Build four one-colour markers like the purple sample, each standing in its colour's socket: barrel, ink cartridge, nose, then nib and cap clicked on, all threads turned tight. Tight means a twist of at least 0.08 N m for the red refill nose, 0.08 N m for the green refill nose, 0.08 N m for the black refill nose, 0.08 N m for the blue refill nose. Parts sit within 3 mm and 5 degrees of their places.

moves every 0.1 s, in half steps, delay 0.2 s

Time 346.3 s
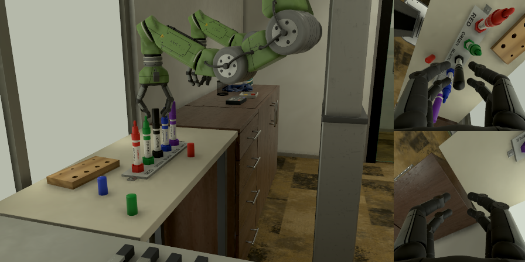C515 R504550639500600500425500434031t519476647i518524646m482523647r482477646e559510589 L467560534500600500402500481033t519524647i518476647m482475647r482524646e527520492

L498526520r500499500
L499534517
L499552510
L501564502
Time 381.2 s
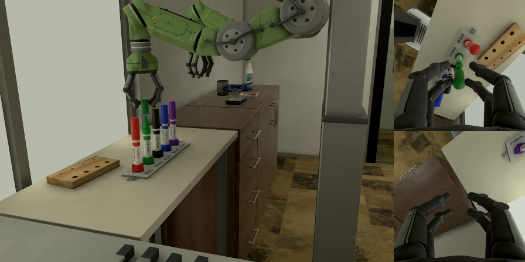C515 R504541639500600500425500434031t519476647i518524646m482523647r482477646e559501589 L461549518500600500402500481035t519526647i518475647m482482644r482518644e529505487

L503506498
L503514498
L503518501
L502518499
L502522499
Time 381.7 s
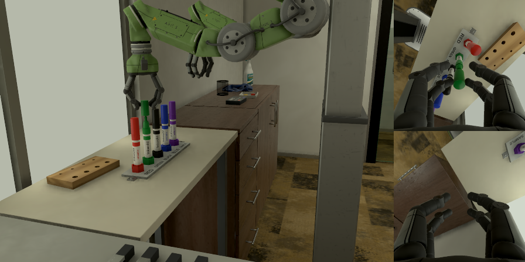C515 R504541639500600500425500434031t519476647i518524646m482523647r482477646e559501589 L461551518500600500402500481035t519526647i518475647m482482644r482518644e529506487

L502524499
L502526499
L502524499
L502518499501500502500
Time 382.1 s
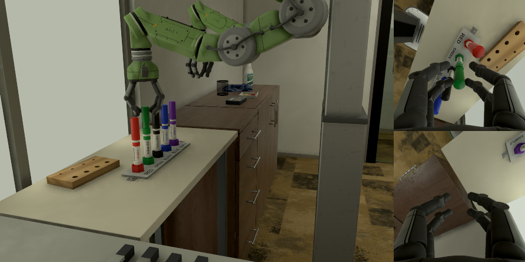C515 R504541639500600500425500434031t519476647i518524646m482523647r482477646e559501589 L461556518501600500402501481035t519526647i518475647m482482644r482518644e530509486

L502510499
hold
hold
hold
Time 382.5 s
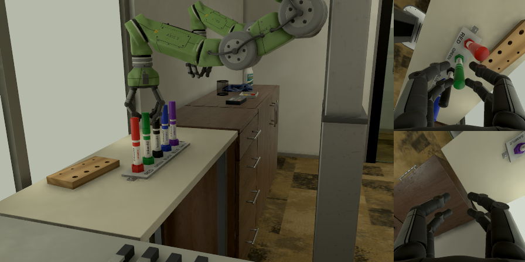C515 R504541639500600500425500434031t519476647i518524646m482523647r482477646e559501589 L461560518500600500402500481035t519526647i518475647m482482644r482518644e530511486

Lt500499500i500501500m500497499r500503499
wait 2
Lm500496500r500504500
Lm500496501r500504501
Lm500499501r500501501
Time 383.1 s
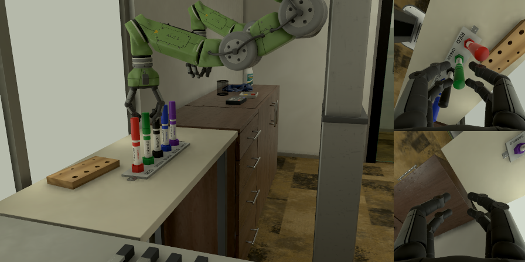C515 R504541639500600500425500434031t519476647i518524646m482523647r482477646e559501589 L461560518500600500402500481034t519525647i518475647m482480643r482521643e530511486

hold
Lm500501501r500499501
hold
Lm500500501r500500501
Lm500499501r500501501
Lr500501501
L502500499m500498501r500502501
L501508506t500499500m500500501r500500501
L499518514
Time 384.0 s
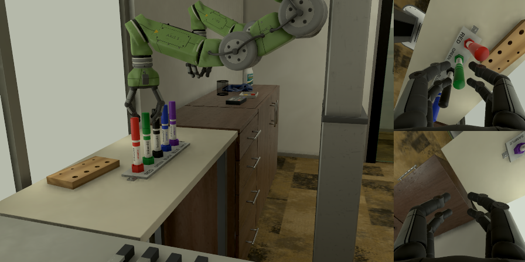C515 R504541639500600500425500434031t519476647i518524646m482523647r482477646e559501589 L461560518500600500402500481033t519525647i518475647m482476646r482524646e530511486

L497528518
L497536518500500500500
L499552510
L501564502
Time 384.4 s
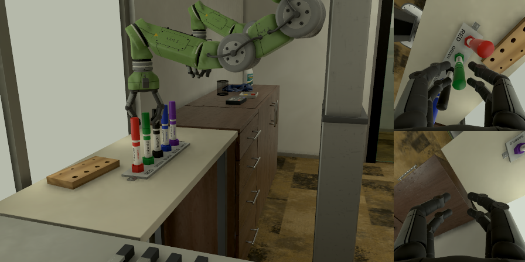C515 R504541639500600500425500434031t519476647i518524646m482523647r482477646e559501589 L461564521500600500402500481033t519524647i518475647m482476647r482524647e529513487

L503560498
L502548496
L501536497
L502530499
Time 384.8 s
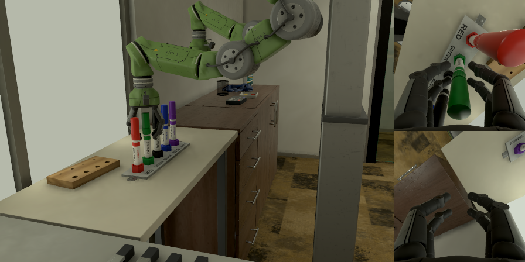C515 R504541639500600500425500434031t519476647i518524646m482523647r482477646e559501589 L461577522501600500402501481032t519524647i518475647m482476647r482524647e529517487

L503526498
L507534496
L507534496
hold
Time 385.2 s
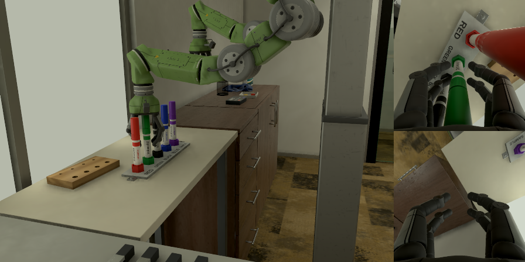C515 R504541639500600500424500434031t519476647i518524646m482523647r482477646e559501589 L460581522499600501402499481032t519524647i518475647m482476647r482524647e529519487

hold
L507518496
L507500496
L505462497
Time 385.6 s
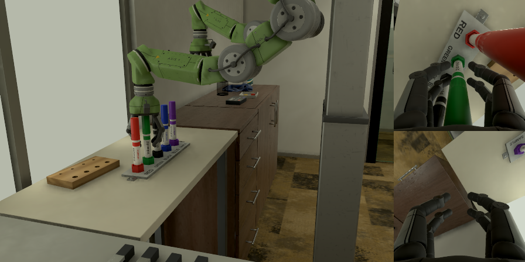C515 R505541639500600500425500434031t519476647i518524646m482523647r482477646e559501589 L460581522498600501402498481032t519524647i518475647m482476647r482524647e529519487

L503422498
L503396498
L505394497
L503414498
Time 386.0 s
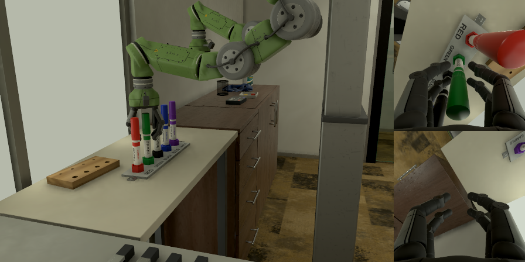C515 R503542639500600500425500434031t519476647i518524646m482523647r482477646e558501589 L460573522500600500402500481032t519524647i518475647m482476647r482524647e529516487

L499438494
L489460474
L480476451
L470484422
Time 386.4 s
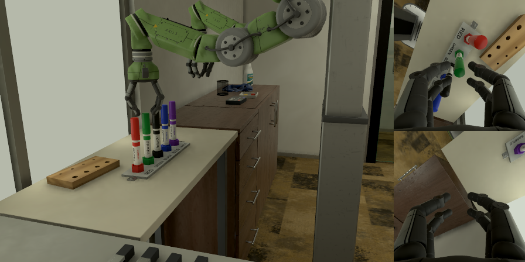C515 R504541639500600500424500434031t519476647i518524646m482523647r482477646e559501589 L461555522499600500402500481032t519524647i518475647m482476647r482524647e528508488

L463488399
L458492387
L458496387
L462496401
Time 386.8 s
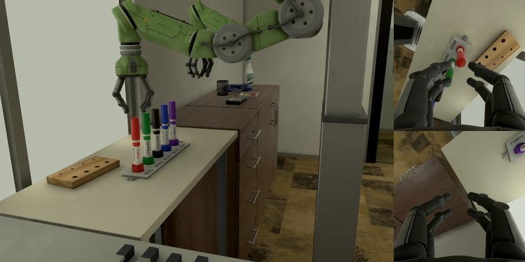C515 R504541639500600500425500434031t519476647i518524646m482523647r482477646e559501589 L454551506500600501402500481032t519524647i518475647m482476647r482524647e526507485

L468496419
L479498445
L489498467
L498498485
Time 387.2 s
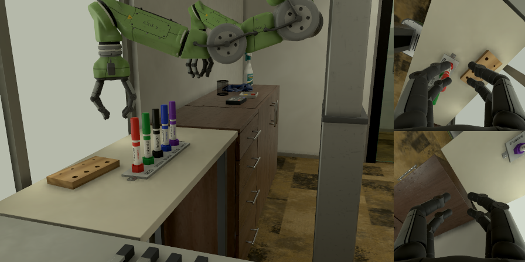C515 R504541639500600500425500434031t519476647i518524646m482523647r482477646e559501589 L445550484501600501402501481032t519524647i518475647m482476647r482524647e520506481

hold
L502498499
hold
hold
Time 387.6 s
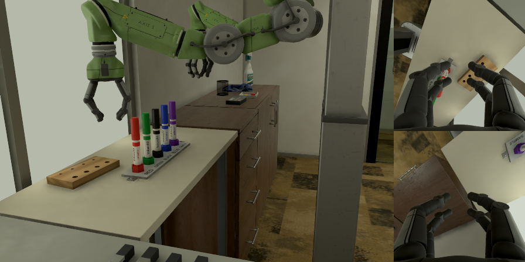C515 R504541639500600500425500434031t519476647i518524646m482523647r482477646e559501589 L444550480500600500402500481032t519524647i518475647m482476647r482524647e518507480

hold
hold
hold
hold
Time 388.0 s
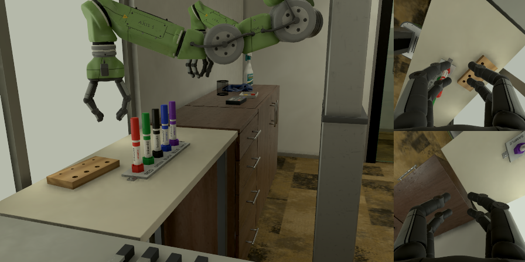C515 R504541639500600500425500434031t519476647i518524646m482523647r482477646e559501589 L444550480500600500402500481032t519524647i518475647m482476647r482524647e518507480

hold
hold
hold
hold
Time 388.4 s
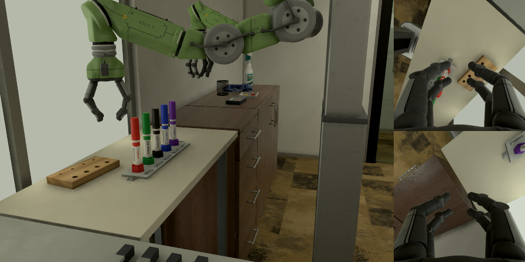C515 R504541639500600500425500434031t519476647i518524646m482523647r482477646e559501589 L444550480500600500402500481032t519524647i518475647m482476647r482524647e518507480

done
